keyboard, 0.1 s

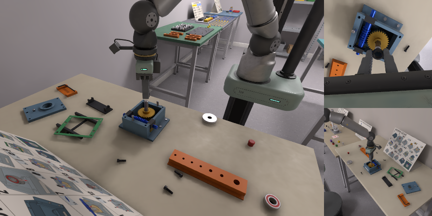R -43 292 487, 0 100 0, -2 0 100, 23. Base. Camera 421, 2 59 81, 100 -4 0

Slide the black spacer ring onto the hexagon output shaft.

> d1 f3 w1 x23
